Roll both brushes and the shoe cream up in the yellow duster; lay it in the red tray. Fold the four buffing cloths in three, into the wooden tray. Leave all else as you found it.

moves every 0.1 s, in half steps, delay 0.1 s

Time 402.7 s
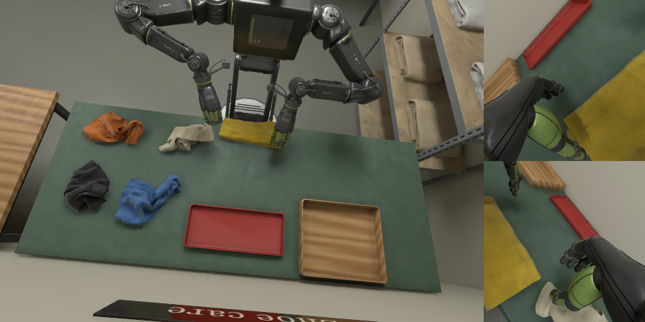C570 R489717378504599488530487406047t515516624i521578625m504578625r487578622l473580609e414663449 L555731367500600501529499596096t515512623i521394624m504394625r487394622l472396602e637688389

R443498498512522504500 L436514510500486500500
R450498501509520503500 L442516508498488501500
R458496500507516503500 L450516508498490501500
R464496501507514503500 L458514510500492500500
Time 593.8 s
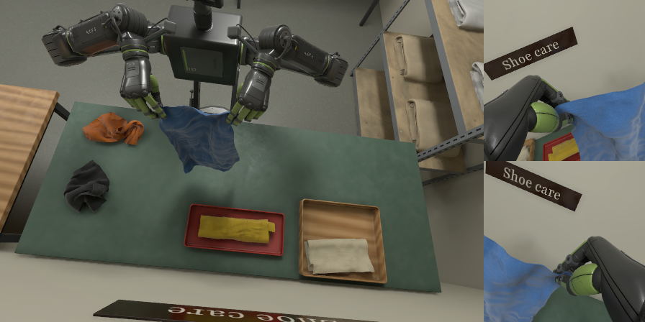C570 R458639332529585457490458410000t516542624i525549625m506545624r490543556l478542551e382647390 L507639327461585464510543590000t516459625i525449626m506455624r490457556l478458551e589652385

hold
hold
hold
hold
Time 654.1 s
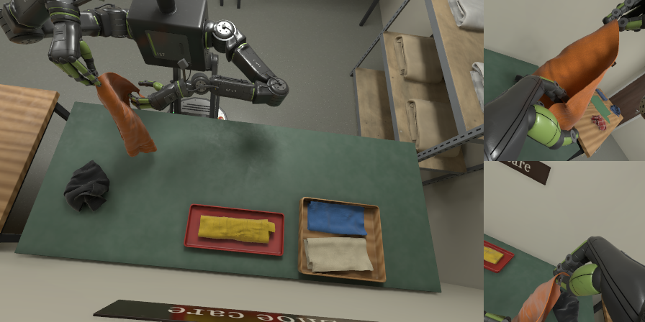C570 R413638355522591464489466407000t515541624i525549625m506544625r490543556l478542551e344647410 L424680377408516535535500594047t515484624i524423626m506422625r490460566l478461560e550691390

hold
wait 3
L502500503
hold
hold
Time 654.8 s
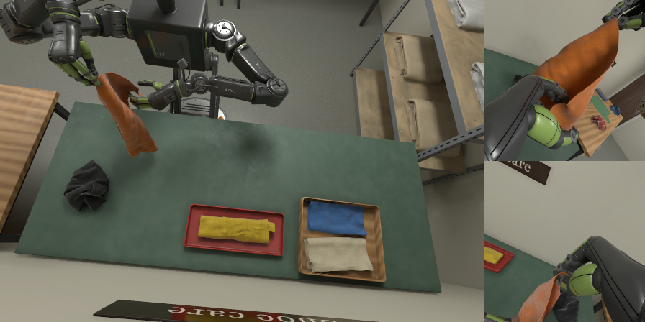C570 R413638355522591464489466407000t515541624i525549625m506544625r490543556l478542551e344647410 L425680377408516535535500594047t515484624i524423626m506422625r490460566l478461560e551691390

hold
Lt500494500i500506500m500505500
hold
Lt500494500i500506500m500505500
Lt500495500i500506500m500505500
Lt500496500i500506500m500505500
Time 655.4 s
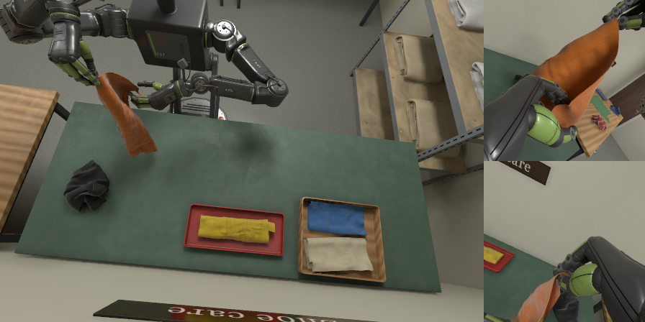C570 R413638355522591464489466407000t515541624i525549625m506544625r490543556l478542551e344647410 L425680377408516535535500594035t515478625i524429626m506427625r490460566l478461560e551691390

Lt500496500i500506500m500505500
Lt500495500i500506500m500505500
Lt500495500i500506500m500505500
Lt500495500i500506500m500505500
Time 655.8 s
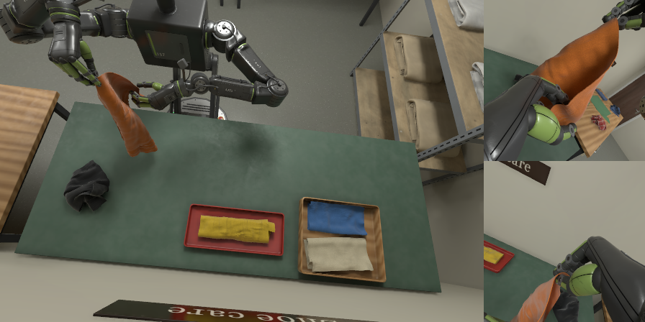C570 R413638355522591464489466407000t515541624i525549625m506544625r490543556l478542551e344647410 L425680377408516535535500594023t515473625i524436626m506434625r490460566l478461560e551691390

Lt500495500i500506500m500505500
Lt500495500i500506500m500505500
Lt500495500i500507500m500505500
Lt500495500i500507500m500505500
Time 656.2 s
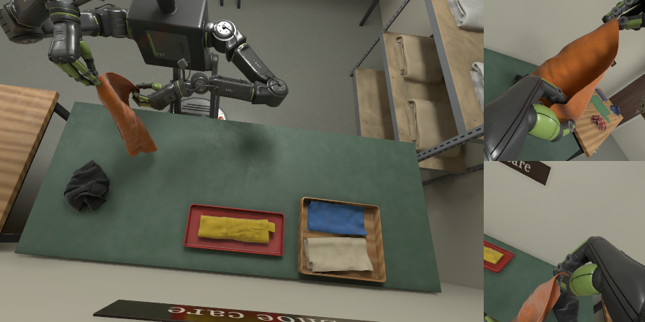C570 R413638355522591464489466407000t515541624i525549625m506544625r490543556l478542551e344647410 L425680377408516535535500594011t515467625i524444626m506440626r490460566l478461560e551691390

Lt500495500m500505500
Lt500495500i500507498m500506500
Lt500494500m500506500
Lt500494500m500506500
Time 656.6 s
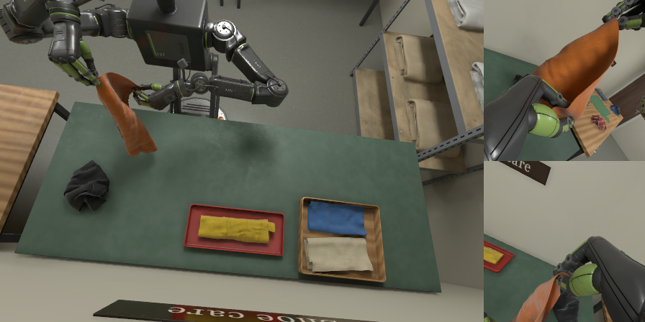C570 R413638355522591464489466407000t515541624i525549625m506544625r490543556l478542551e344647410 L425680377408516535535500594000t515463625i524450626m506446626r490460566l478461560e551691390

Lt500492499m500506499
hold
Lt502481493i496508497m499509495r500500499l500500499
Lt504467484i494515493m498515490r500500497l501500497
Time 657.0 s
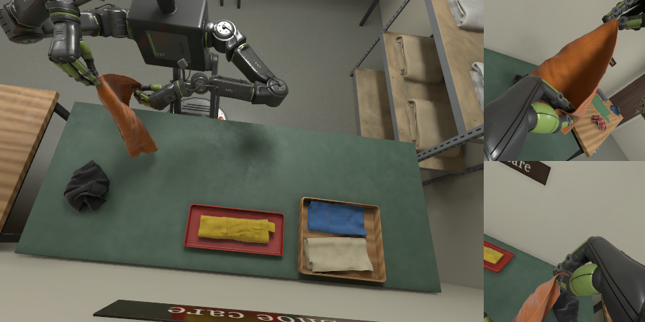C570 R413638355522591464489466407000t515541624i525549625m506544625r490543556l478542551e344647410 L425680377408516535535500594000t515461626i525450625m507449627r490460566l478461560e551691390

Lt506456475i492521490m497521486
Lr500500497l501499497
Lt507459476r500500497l501499497
hold
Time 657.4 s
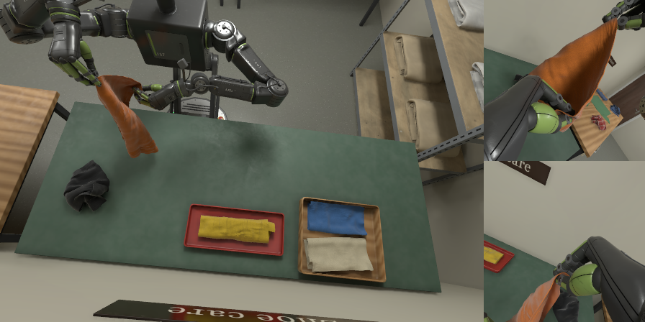C570 R413638355522591464489466407000t515541624i525549625m506544625r490543556l478542551e344647410 L425680377408516535535500594000t513458625i524452625m506450626r490460562l479461556e551691390

Lr500500497l500500498
Lr500500497l500500498
Ll500500498
Lr500499498l500499498
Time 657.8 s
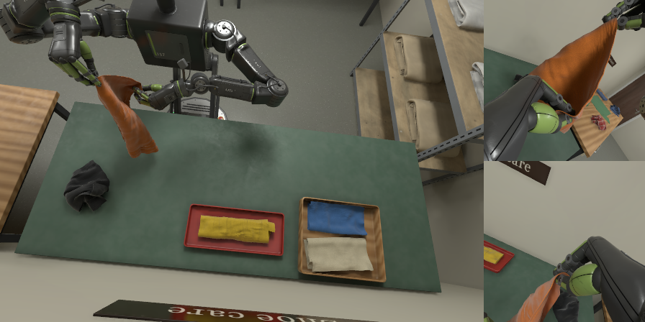C570 R413638355522591464489466407000t515541624i525549625m506544625r490543556l478542551e344647410 L425680377408516535535500594000t513458625i524452625m506450626r490460559l479460553e551691390

hold
Lr499499499l500499499
Lr499499499l500499499
hold
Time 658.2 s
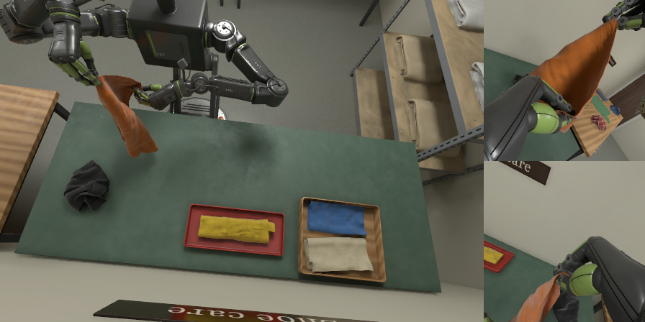C570 R413638355522591464489466407000t515541624i525549625m506544625r490543556l478542551e344647410 L425680377408516535535500594000t513458625i524452625m506450626r490459557l479459552e551691390

Lr500499499
Lr500499499
Lr500498499
L503498501499500498500
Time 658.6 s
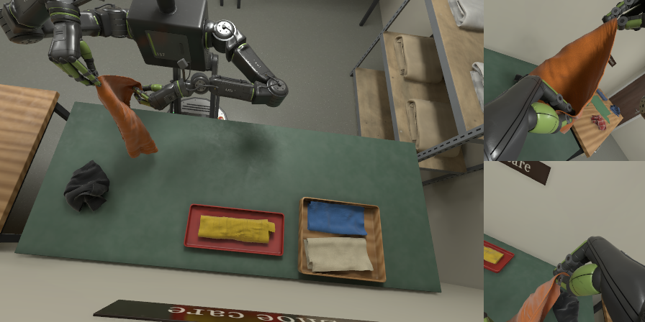C570 R413638355522591464489466407000t515541624i525549625m506544625r490543556l478542551e344647410 L425680377408516535535500594000t513458625i524452625m506450626r490458556l478458551e551691390

R501498502 L516494499495496493500
R503498501 L533488494492494488500
R506498501499498498500e501500497 L545484491489492484500e538444534
R507498500e498498501 L551480486488492479500e539440539
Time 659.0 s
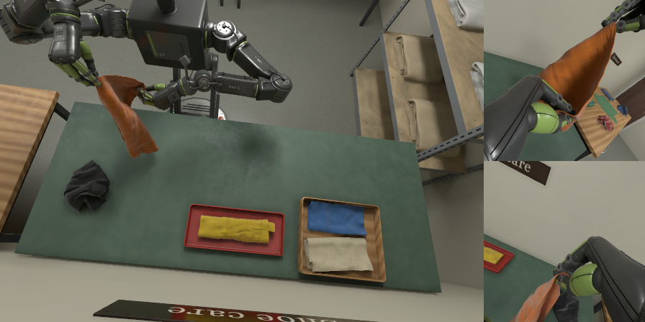C570 R413638355522591464489466407000t515541624i525549625m506544625r490543556l478542551e345647410 L431678375408526530531502595000t513458625i524453625m506450626r490457556l478458551e556684395

R504500499501500497500 L555476484486490476500
R504500499501500497500 L555474481486490476500
R506498498 L552470481486490476500
R506498498499500498500 L550466480486490476500
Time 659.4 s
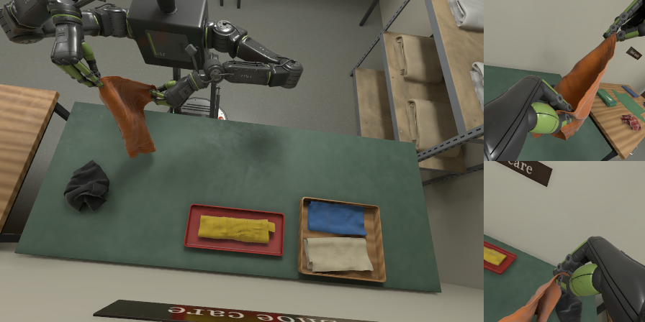C570 R415638354524590464489466407000t515541624i525549625m506544625r490543556l478542551e345647410 L444674370413544519525507597000t513458625i524453625m506450626r490457556l478458551e563675403

R506500498501500497500 L548464479486490476500
R504500499501500497500 L546462478485490474500
R504498499498498497500 L541460479485490474500
R504498499 L540458477486488476500
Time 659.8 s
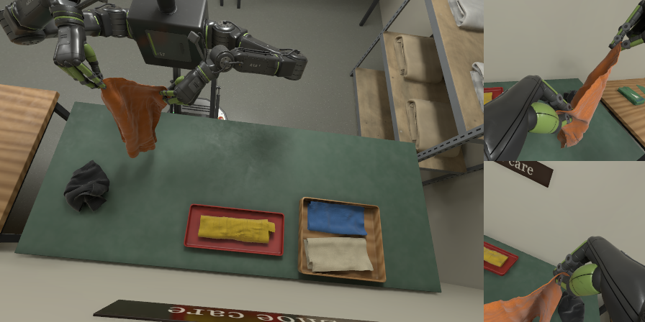C570 R417638353526590464489466407000t515541624i525549625m506544625r490543556l478542551e345647409 L455666364422562507519513597000t513458624i524452625m506450626r490457556l478458551e564670407

R503498498501500497500 L536456475486488476500
R504498499501500497500 L533454474484490477500
R504500499 L531452474484490477500e489466498
R504500499499500498500 L531450474486488476500e485462496
